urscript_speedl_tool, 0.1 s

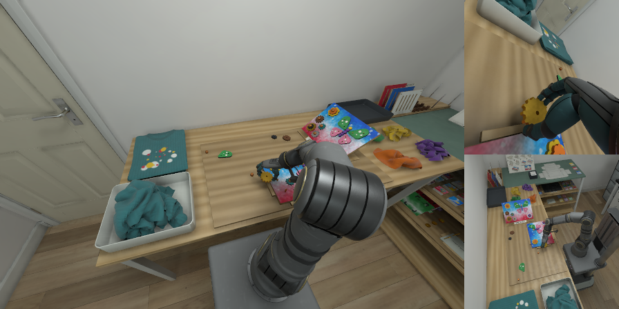R 146 539 390, -1 100 1, -88 -1 47, 47, tips 12 8 104, 18 67 105, 3 68 105. Base. Camera 623, 0 72 69, 100 0 0

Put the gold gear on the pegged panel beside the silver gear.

speedl(in_tool([-0.001, -0.201, 0.011, 0.00, 0.00, 0.00]), a=5)
rq_move(152)
set_thumb([0.000, 0.000, 0.000])
set_index([0.000, 0.000, 0.000])
set_middle([0.000, 0.000, 0.000])
set_base([0.000, 0.000, 0.00])
